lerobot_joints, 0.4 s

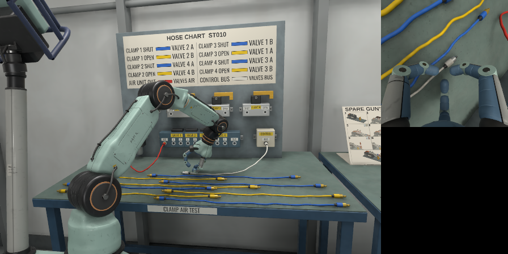R joints 36 32 80 32 79 -76, 457 -209 30, 3 50 -87, 88 39 26, 25, tips 0 -20 132, 17 10 132, -18 11 132. Torso joints 151. Base. Camera -706 -402 463, 97 16 -19, 15 -99 -4
{"j1.pos": 36.3, "j2.pos": 31.8, "j3.pos": 80.2, "j4.pos": 32.0, "j5.pos": 78.9, "j6.pos": -75.9, "grip.pos": 17, "thumb_x.pos": 0.0, "thumb_y.pos": -20.5, "thumb_z.pos": 132.3, "index_x.pos": 17.3, "index_y.pos": 9.9, "index_z.pos": 132.5, "middle_x.pos": -18.0, "middle_y.pos": 10.5, "middle_z.pos": 132.0, "t1.pos": 150.9, "forward.pos": 0.0, "left.pos": 0.0, "turn_left.pos": 0.0}

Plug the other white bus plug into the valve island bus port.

{"j1.pos": 35.5, "j2.pos": 31.7, "j3.pos": 81.4, "j4.pos": 32.3, "j5.pos": 77.5, "j6.pos": -76.0, "grip.pos": 17, "thumb_x.pos": 0.0, "thumb_y.pos": -20.4, "thumb_z.pos": 132.3, "index_x.pos": 16.7, "index_y.pos": 10.3, "index_z.pos": 132.4, "middle_x.pos": -18.0, "middle_y.pos": 10.6, "middle_z.pos": 132.0, "t1.pos": 150.9, "forward.pos": 0.0, "left.pos": 0.0, "turn_left.pos": 0.0}
